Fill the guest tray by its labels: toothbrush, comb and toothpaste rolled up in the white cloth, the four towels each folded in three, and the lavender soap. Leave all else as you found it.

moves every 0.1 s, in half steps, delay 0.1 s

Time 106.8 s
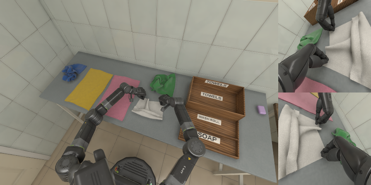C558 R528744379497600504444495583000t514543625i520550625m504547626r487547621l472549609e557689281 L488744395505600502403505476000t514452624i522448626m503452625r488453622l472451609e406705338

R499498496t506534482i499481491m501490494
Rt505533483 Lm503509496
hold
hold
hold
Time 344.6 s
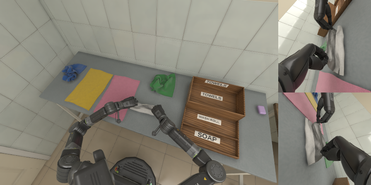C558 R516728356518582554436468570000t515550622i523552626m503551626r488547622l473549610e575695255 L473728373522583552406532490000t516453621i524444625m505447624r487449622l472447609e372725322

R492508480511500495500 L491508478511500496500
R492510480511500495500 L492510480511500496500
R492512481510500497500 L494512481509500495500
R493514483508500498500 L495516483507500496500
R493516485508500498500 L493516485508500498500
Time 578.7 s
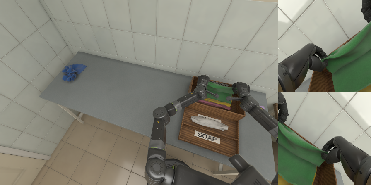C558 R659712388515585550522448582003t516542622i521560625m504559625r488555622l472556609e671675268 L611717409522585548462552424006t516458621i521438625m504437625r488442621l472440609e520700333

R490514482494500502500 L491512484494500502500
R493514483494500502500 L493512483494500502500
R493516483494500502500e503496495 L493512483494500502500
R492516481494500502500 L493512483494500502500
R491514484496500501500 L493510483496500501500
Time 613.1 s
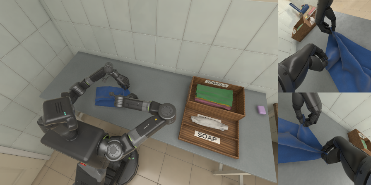C558 R468722376500600501554499584003t515540623i521558625m504557625r487553622l472555609e526663321 L449722410500600501408500540000t515458622i521442625m504444624r488447622l472446609e360701397

R492454500500476500500e507480477 L471454488500480500500e479492507
R496476499500488500500 L486476494500490500500e481488506
R498492501 L495494497e490490503
hold
hold
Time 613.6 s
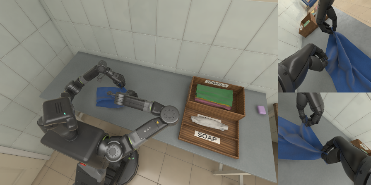C558 R467714376500600500542500591003t515540623i521558625m504557625r487553622l472555609e527660318 L445714408500600500404500529000t515458622i521442625m504444624r488447622l472446609e356699398

hold
hold
hold
R493476498500492500500 L487476492500492500500
R489454497500484500500 L476454484500484500500
R486442496500480500500 L471442482500480500500
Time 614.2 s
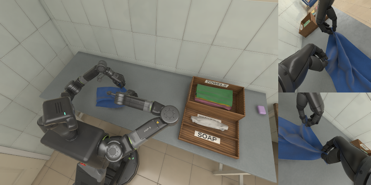C558 R466711377500600500538500592003t515540623i521558625m504557625r487553622l472555609e527658317 L443712407500600500403500526000t515458622i521442625m504444624r488447622l472446609e353697399

R486444494500478500500 L473444481500480500500
R486444496500478500500r500499500 L473442481500482500500
R489444497500480500500 L474444483500482500500
R489442497500480500500e501476483 L474444483500482500500r500501500
R486442496500480500500 L473444481500482500500
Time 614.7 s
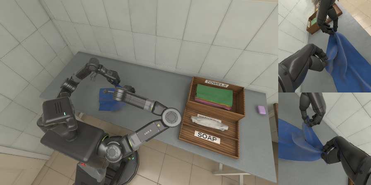C558 R463697376500600500520500598003t516540623i521558625m504557625r487552622l472555609e528653312 L437697402500600500400500508000t515458622i521442625m504444624r488447622l472446609e348691400

R486442496501480502500 L473442479500482500500
R486444496501480502500 L473444481500482500500
R489444497500480500500 L474444483500480500500
R488446495502480499500 L473444481500482500500
R485446492504482499500 L474444477502484499500
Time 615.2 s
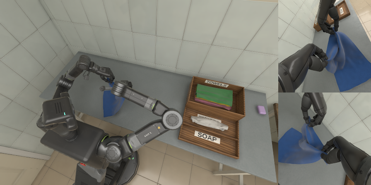C558 R460682375500600500501500600003t516540623i521558625m504557625r487552622l472555609e527649310 L430682398501600500400501490000t514458622i521442625m504444624r488448622l472446609e345682401

R484444488505484496500 L477444474506486498500
R483442486507484496500 L477444472508486498500
R485442486507484496500e491476492 L477444472505486496500
R485444486507484496500e491476492 L477444472505488496500
R485444486507484496500e492478494 L477444474507488496500e481444493
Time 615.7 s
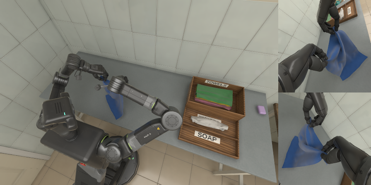C558 R456667372503600506486495599002t516540623i521558625m504557625r487552622l472555609e525643309 L424668391503600505403504477000t514458622i521443625m504444624r488448622l472446609e344671401

R485444486505484496500 L477444474507488496500e474436489
R483446484505484496500 L477444472507486496500e482442489
R483444486507486496500e497488499 L477444472508486498500e485442486
R485442486507486496500e491480497 L478442471508488498500i499509497e478432482
R485446486507484496500 L477444472505488496500e477442480
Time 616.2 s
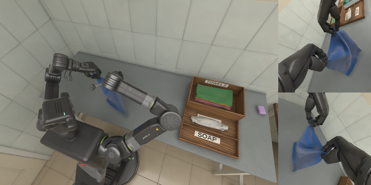C558 R453654370505599512473490596002t517540623i521558625m504557625r487552622l472555609e523639309 L419654385505599512406509467000t514458622i521443625m504444624r488448622l472446609e339658398

R485448486507486496500 L477446474505488496500e481446479
R489466491504490499500 L486466481503492497500i500509497e487466485
L496488493502496499500
R500498500500500500500 Lm500501500
hold
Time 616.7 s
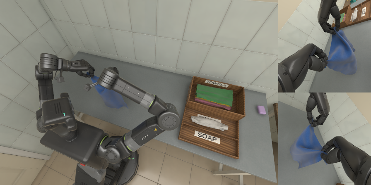C558 R450644367506598516463487592002t517540623i521558625m504557625r487552622l472555609e521636308 L415645380506598516409512460000t514458622i521443625m504446623r488448622l472446609e335647394

hold
Li499509497m500501500l500501500
Lt503490497
hold
Li499510497r500501500
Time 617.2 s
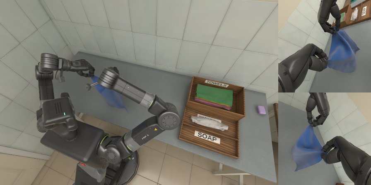C558 R450644367506598516464487592002t517540623i521558625m504557625r487552622l472555609e521635308 L415645381506598516409512460000t514458622i521443625m504447624r488448622l472446609e335647394

Lt503489496m500502500l500501500
hold
Li499511496r500501500l500501500
Lt503488496r500501500l500501500
hold
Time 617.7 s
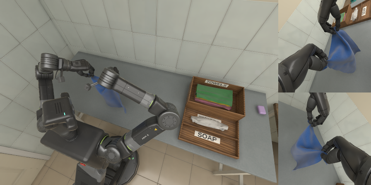C558 R450645367506598516464487592002t517540623i521558625m504557625r487552622l472555609e521635308 L415645381506598516409512460000t513457622i521443626m504448624r488449622l472447609e335647394

Lr500501500
Lm500502499l500501500
Li500512496r500501500
hold
Lt503488495
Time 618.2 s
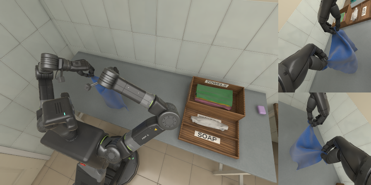C558 R450645367506598516464487592002t517540623i521558625m504557625r487552622l472555609e521635308 L415645381506598516409512460000t513457623i521443626m504448624r488450622l472449609e335647394

hold
hold
hold
hold
hold
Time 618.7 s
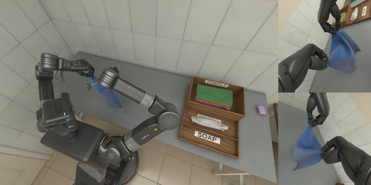C558 R450644367506598516464487592002t517540623i521558625m504557625r487552622l472555609e521635308 L415645381506598516409512460000t513456622i522444626m504448624r488451622l472449609e335647394

hold
hold
hold
hold
hold
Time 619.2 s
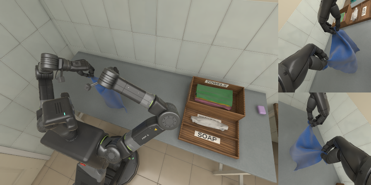C558 R450644367506598516464487592002t517540623i521558625m504557625r487552622l472555609e521635308 L415645381506598516409512460000t513455622i522444626m504448624r488451622l472449609e335647394

hold
hold
hold
hold
hold
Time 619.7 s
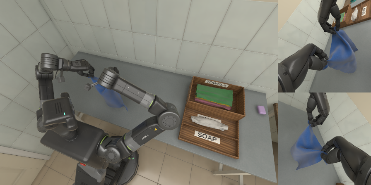C558 R450644367506598516464487592002t517540623i521558625m504557625r487552622l472555609e521635308 L415645381506598516409512460000t513455622i522444626m504448624r488451622l472449609e335647394

hold
hold
hold
hold
hold
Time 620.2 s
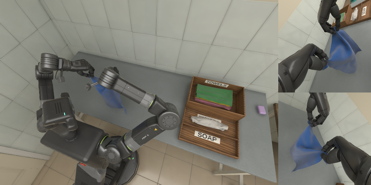C558 R450644367506598516464487592002t517540623i521558625m504557625r487552622l472555609e521635308 L415645381506598516409512460000t513455622i522444626m504448624r488451622l472449609e335647394

hold
hold
hold
hold
hold
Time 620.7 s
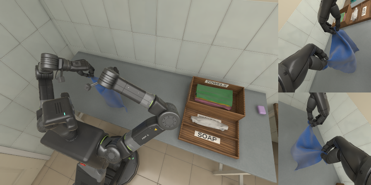C558 R450644367506598516464487592002t517540623i521558625m504557625r487552622l472555609e521635308 L415645381506598516409512460000t513455622i522444626m504448624r488451622l472449609e335647394

hold
hold
hold
hold
hold
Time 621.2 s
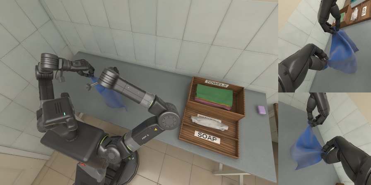C558 R450644367506598516464487592002t517540623i521558625m504557625r487552622l472555609e521635308 L415645381506598516409512460000t513455622i522444626m504448624r488451622l472449609e335647394

hold
hold
hold
hold
hold
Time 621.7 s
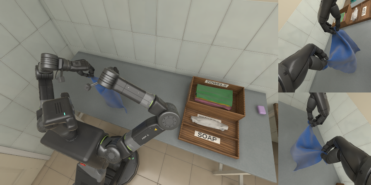C558 R450644367506598516464487592002t517540623i521558625m504557625r487552622l472555609e521635308 L415645381506598516409512460000t513455622i522444626m504448624r488451622l472449609e335647394

hold
hold
hold
hold
R496504489 L495504489
R492510480 L491510478
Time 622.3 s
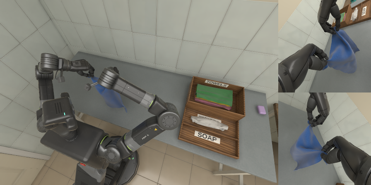C558 R450645367506598516464487592002t517540623i521558625m504557625r487552622l472555609e521635308 L415645380506598516409512460000t513455622i522444626m504448624r488451622l472449609e335647394

R490512474 L490512474
R489512472 L488512474
R490512474 L488512474
R488512476 L490512474
R488512476 L490512476
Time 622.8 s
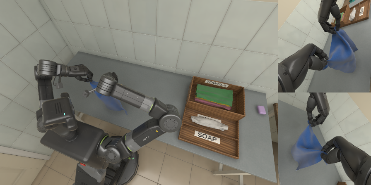C558 R447649360506598517464487592002t517540623i521558625m504557625r487552622l472555609e522636306 L412649374506598516409512460000t513455622i522444626m504448624r488451622l472449609e333648394

R490512474 L490512476
R490512474 L490512474
R490512476 L490512476
R494514487 L494514487
R499518498 L497518497
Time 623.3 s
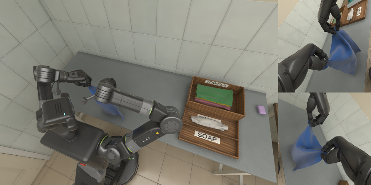C558 R445653355506598517464487592002t517540623i521558625m504557625r487552622l472555609e523636304 L410653368506598517409512460000t513455622i522444626m504448624r488451622l472449609e332648394

R501520504 L499520504
R501520504 L502520506
R501520502 L501520504
R504520505 L501520504
R507522517e508512498 L505524517
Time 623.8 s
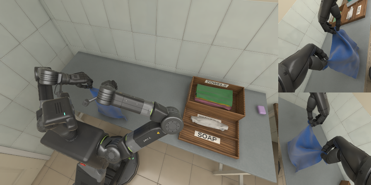C558 R446658355506598516464487592002t517540623i521558625m504557625r487552622l472555609e524638304 L410658369506598516409512460000t513455622i522444626m504448624r488451622l472449609e331651394

R511526530500498500500 L509526531
R514528538 L513528536
R514530538500498500500 L514528538
R516530537 L514530538
R513528536500498500500 L514528538
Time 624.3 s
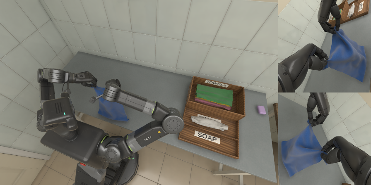C558 R450666365506599516462487592002t517540623i521558625m504557625r487552622l472555609e527645307 L414666378506599516409512460000t513455622i522444626m504448624r488451622l472449609e329660397

R513528536 L513528536
R513528536502498499500 L513528536
R515528535502498499500 L513528536
R515528535500498500500 L513528536
R513528536500498500500 L513528536
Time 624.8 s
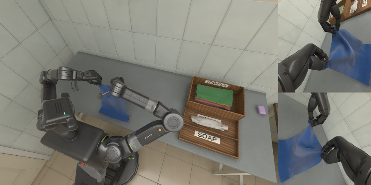C558 R454674375506599516461487591002t517540623i521558625m504557625r487552622l472555609e528651310 L417674389506599516409512460000t513455622i522444626m504448624r488451622l472449609e329667398

R513528534e502516508 L513528536
R513526534499498498500e501514510 L513528534
R513526536e501514510 L513528534
R513530536500498500500 L513530534
R513532536 L513532536
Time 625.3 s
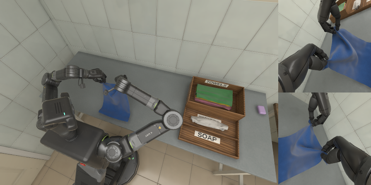C558 R457682384506599516459488591002t517540623i521558625m504557625r487552622l472555609e528654312 L421682397506599516409512460000t513455622i522444626m504448624r488451622l472449609e328672398

R513530536 L515530535
R513530534 L515530535498500501500
R513532534500500500500 L513530534
R513532534 L513530536
R515530535 L513532536e500516500
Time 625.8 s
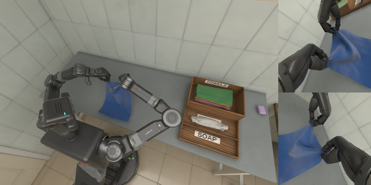C558 R461692395506599515459489590002t517540623i521558625m504557625r487552622l472555609e528661316 L425692409505599515409511460000t513455622i522444626m504448624r488451622l472449609e330680399

R513530536498500501500 L513532536500500500500
R513532536 L511530536
R513530536 L513530534
R515530535 L513530534497500499500
R513530534e494514514 L515530533
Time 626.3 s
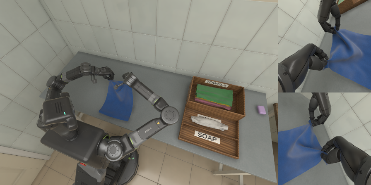C558 R465700405505599514459490590002t517540623i521558625m504557625r487552622l472555609e527666320 L429700419505599514409510460000t513455622i522444626m504448624r488451622l472449609e331684399

R513532536500500500500e491510518 L513532536
R513530536499500503500 L513532536500500500500
R515530535 L513530536
R513530534498500501500 L515530533498500501500
R513530534498500501500 L513530534
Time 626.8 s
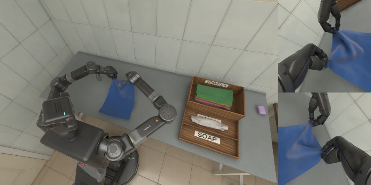C558 R468708414504599512459491591002t517540623i521558625m504557625r487552622l472555609e525669324 L432708428505599512409510460000t513455622i522444626m504448624r488451622l472449609e334687399

R513528534498500501500 L513530534498500501500
R513530534498500501500 L513528534498500501500
R513530536498500501500 L513528536498500501500
R515530535498500501500 L513530536498500501500
R515528535498502501500 L513530534498500501500
